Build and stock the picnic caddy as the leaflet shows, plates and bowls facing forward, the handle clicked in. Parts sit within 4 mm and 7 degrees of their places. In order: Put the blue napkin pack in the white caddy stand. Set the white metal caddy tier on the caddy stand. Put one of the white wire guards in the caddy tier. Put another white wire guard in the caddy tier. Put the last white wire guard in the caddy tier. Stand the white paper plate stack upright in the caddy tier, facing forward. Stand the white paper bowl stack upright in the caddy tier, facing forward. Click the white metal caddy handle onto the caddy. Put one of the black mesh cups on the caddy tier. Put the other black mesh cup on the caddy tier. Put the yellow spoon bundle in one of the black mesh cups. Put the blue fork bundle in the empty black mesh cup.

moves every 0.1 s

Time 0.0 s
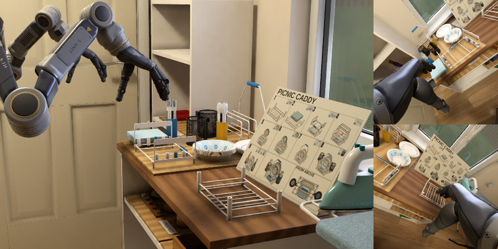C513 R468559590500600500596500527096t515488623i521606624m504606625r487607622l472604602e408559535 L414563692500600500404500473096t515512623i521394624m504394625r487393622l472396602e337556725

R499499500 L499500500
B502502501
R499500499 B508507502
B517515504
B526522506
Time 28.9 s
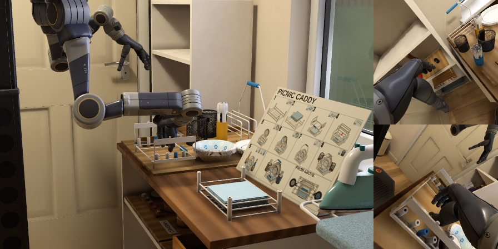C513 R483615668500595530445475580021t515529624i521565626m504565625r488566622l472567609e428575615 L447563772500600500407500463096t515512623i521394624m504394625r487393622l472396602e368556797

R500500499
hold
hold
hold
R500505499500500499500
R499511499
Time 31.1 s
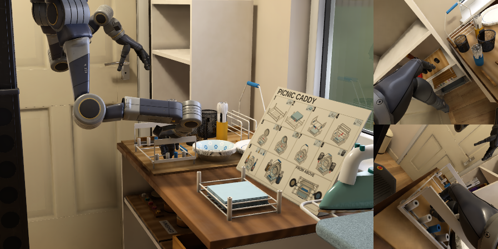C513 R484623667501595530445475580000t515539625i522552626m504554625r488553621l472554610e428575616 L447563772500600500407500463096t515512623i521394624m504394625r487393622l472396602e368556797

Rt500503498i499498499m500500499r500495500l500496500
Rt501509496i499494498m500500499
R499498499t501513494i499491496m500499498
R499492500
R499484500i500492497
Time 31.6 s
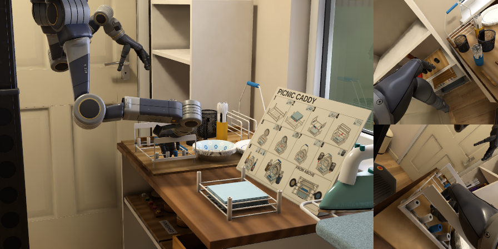C513 R484623667501595530445475580000t515542623i520551625m504552624r488548622l472550610e428575616 L447563772500600500407500463096t515512623i521394624m504394625r487393622l472396602e368556797

R500477498
R503473496500502499500t501512496r500497499
R508470491500508500500t501513495i499491496m500499500
R511471486501514500500r501496498
R511475486501517500500
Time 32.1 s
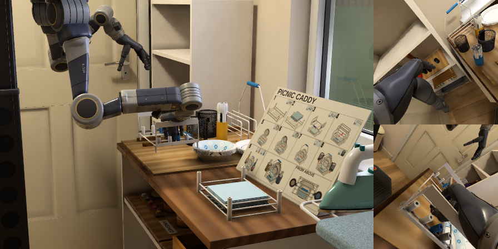C513 R486610665504596529452476584000t515542623i522551625m504551623r487548622l472550610e427575614 L447563772500600500407500463096t515512623i521394624m504394625r487393622l472396602e368556797

R509481488501518500500
R509484489501518500500
R508484490501518500500t502513495r500498499e488503503
R508484490501519500500
R508485490501519500500
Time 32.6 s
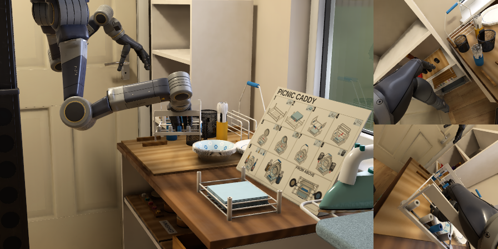C513 R493599658515595527486475596000t516542623i522551625m504551623r487548621l472550610e420577617 L447563772500600500407500463096t515512623i521394624m504394625r487393622l472396602e368556797

R508486489501518500500
R508486489500518500500
R508485489500518500500
R509485489501519500500r501497498
R509486489501519499500
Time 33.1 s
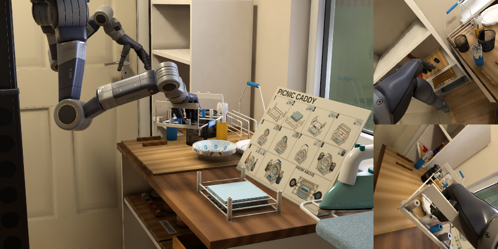C513 R497593652522595521517475595000t516542623i522551625m504551623r487548621l472550610e416579622 L447563772500600500407500463096t515512623i521394624m504394625r487393622l472396602e368556796

R508486488501519499500
R508486488501518499500
R508487488500518499500
R509487488500519500500
R509487488501519500500
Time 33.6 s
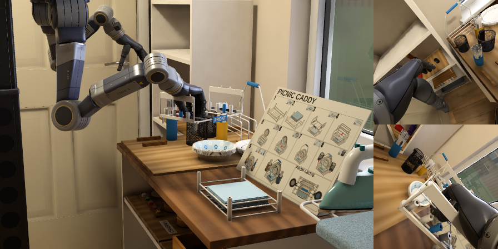C513 R503585645529595512552474581000t516542623i522551625m504551623r488547621l472550610e413581627 L447563772500600500407500463096t515512623i521394624m504394625r487393622l472396602e368556796

R508488487501518499500
R508489486500518499500
R508489486500518499500
R509489485500518499500
R509491484500519499500
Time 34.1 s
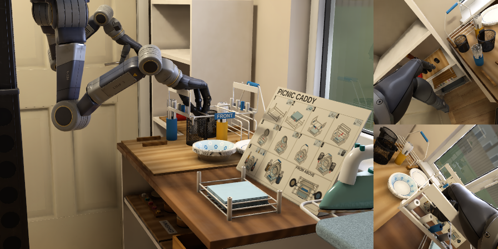C513 R509580637531595502576474559000t516542623i522551625m504551623r488547621l472550610e413581630 L447563772500600500407500463096t515512623i521394624m504394625r487393622l472396602e368556796

R508492484500519499500e499500500
R508493484500518499500e499500499
R508494483500518499500e501500499
R508497483500519499500e501500500
R508498482500519499500t501512496
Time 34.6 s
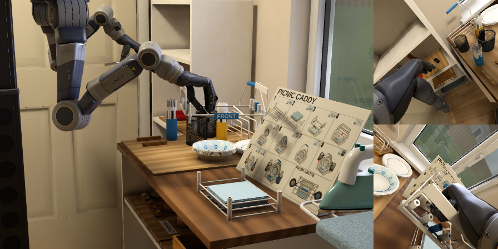C513 R513577627531595491592473528000t516542623i522551625m504551623r488547621l472550610e413581629 L447563772500600500407500463096t515512623i521394624m504394625r487393622l472396602e368556796

R507500483500518499500
R507502483500518499500l500499500
R507503483500519499500t501513495
R507504483500519499500m500499500
R507506483500519499500
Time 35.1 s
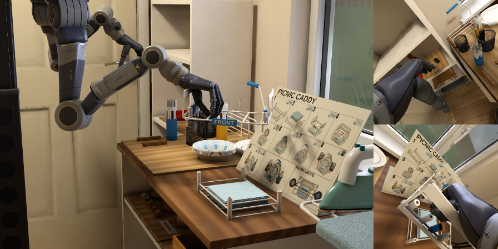C513 R518579617526595481596472495000t515542624i522551625m504551623r488547621l472549610e415581629 L447563772500600500407500463096t515512623i521394624m504394625r487393622l472396602e368556796

R507507484500518499500
R507508485500518499500
R508509485499519499500
R508510485499519499500
R507510486500519499500
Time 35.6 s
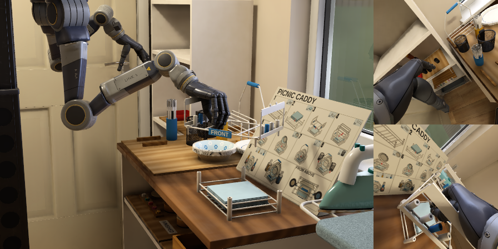C513 R522584608519594473588472462000t515542624i522551625m504550624r488547621l472549610e420580626 L447563772500600500407500463096t515512623i521394624m504394625r487393622l472396602e368556796

R507511486500519499500
R507511486499518499500
R507512487500518500500e519494490
R507513488500519500500e521493490
R507515487499519499500e521492493
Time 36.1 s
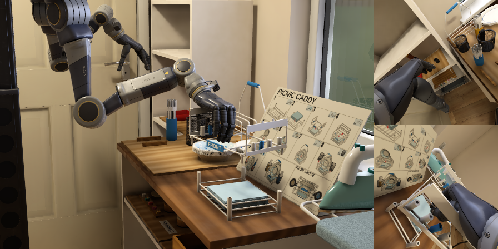C513 R526592601508594468569472434000t515542624i522551625m504550624r488547621l472549610e429577622 L447563772500600500407500463096t515512623i521394624m504394625r487393622l472396602e368556796

R507517487499517499500
R507521487500514499500
R506524489500510500500t501512496i498490497
R503520494500505500500
R500513499
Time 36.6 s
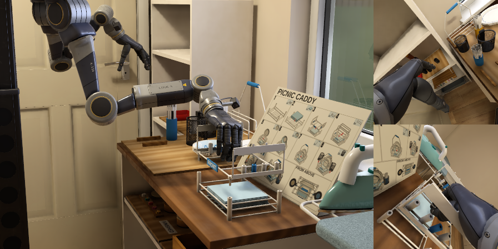C513 R529604595501594467553471420000t515541624i520551626m504550624r488547621l472549610e437574621 L447563772500600500407500463096t515512623i521394624m504394625r487393622l472396602e367556796

R498506500t501515495i500489496m501498500
hold
hold
hold
R500501501499501499500
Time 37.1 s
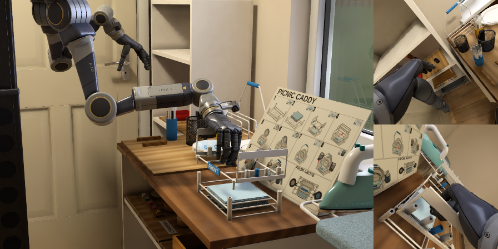C513 R529605595501594467553471420000t515540625i522550626m505549624r488547621l472549610e436574621 L447563772500600500407500463096t515512623i521394624m504394625r487393622l472396602e368556796

R500504501499502498500
R500506500499503497500
R499507500499503497500t501517493r500499499
R499506500499502498500
R500504501499502498500
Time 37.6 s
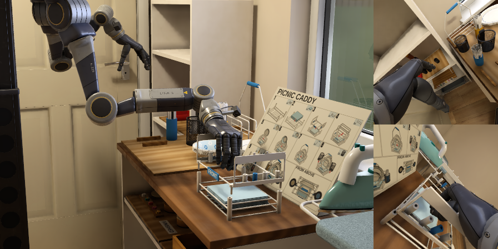C513 R529609595503594465548468418000t515540624i522550626m505549624r487548621l472549610e436575622 L447563772500600500407500463096t515512623i521394624m504394625r487393622l472396602e368556796

Rt501516494i498489495
R499499500
R499498499500500500500
hold
hold
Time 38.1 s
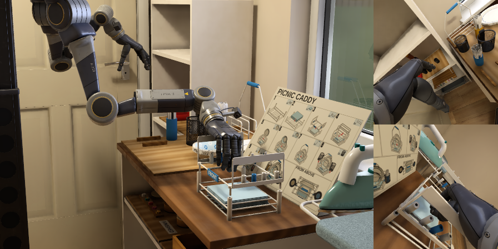C513 R530610595503594465547468418000t515541624i521550625m505549624r487548621l472549610e437575622 L447563772500600500407500463096t515512623i521394624m504394625r487393622l472396602e368556796

R498499500501500501500
R498500500
R498502500
R498503500500499500500
hold
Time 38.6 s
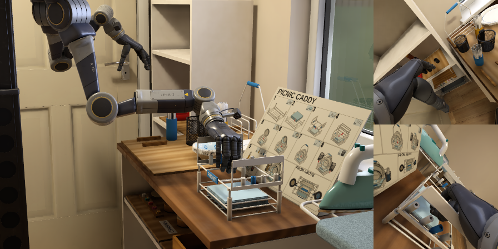C513 R529611595502594466547469417000t515541624i521550625m505549624r487548621l472549610e436575622 L447563772500600500407500463096t515512623i521394624m504394625r487393622l472396602e368556796

R499499500
hold
hold
R499503500
R499508500
R499510501
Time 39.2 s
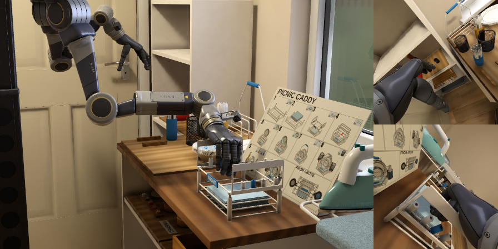C513 R529613595503594467548470418000t515541624i521550625m505549624r487548621l472549610e436575622 L447563772500600500407500463096t515512623i521394624m504394625r487393622l472396602e368556796

R499508500
R499504500
hold
Rt501515495i498488495r501499500
hold
hold
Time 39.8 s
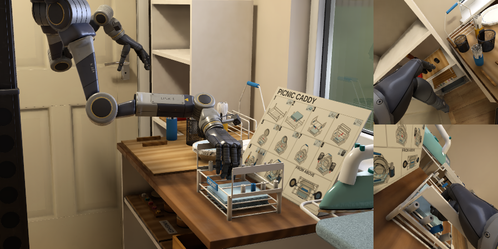C513 R529616595503594467548469418000t515541624i519550625m505549624r488548621l472549610e436575623 L447563772500600500407500463096t515512623i521394624m504394625r487393622l472396602e368556796

hold
R499500500500500500500t501508498i501493498r500499500
Rt501500500i501500500m500499500r499500500
Rt500499500i500501500m500502500r500502500l500502500
Rt500497500i499503500m500503500r500503500l500503500
Rt500497500i499504500m500505500r500504500l500505500
Rt500491500i500511500m500511501r500508500l500514500
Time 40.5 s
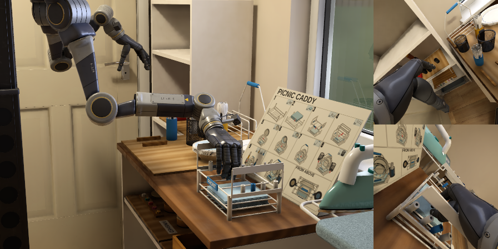C513 R529616595502594467548470418002t515537625i519555626m505553624r488552621l472554610e436575623 L447563772500600500407500463096t515512623i521394624m504394625r487393622l472396602e368556796

Rt500490500i501513500m500513501r500513500l500516500
Ri502509500r500512500l500511500
Rm499505501r500508500l500506500
Rt500497500i501501500r500504500
R498500500t501497499m500501500
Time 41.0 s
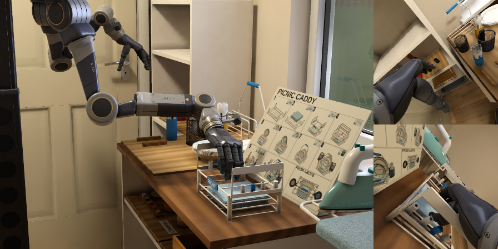C513 R529616595502594467548470417021t515529625i521565626m504565626r488566621l472568610e437575623 L447563772500600500407500463096t515512623i521394624m504394625r487393622l472396602e368556796

Rm500501500
Rt500497500
Rt500497500
R499497501
R499491501
R499481500
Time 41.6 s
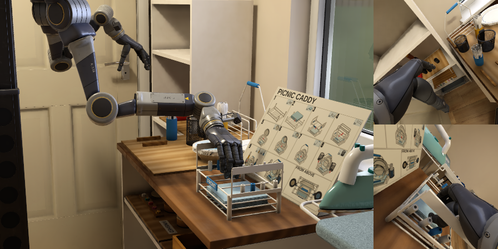C513 R529614595502594467548470418025t515526624i521566626m504566625r488566621l472569610e437575623 L447563772500600500407500463096t515512623i521394624m504394625r487393622l472396602e368556796

R498472499t500501501
R499468499e505496494
R499469499t500502500e507496493
R499476500
R499484500
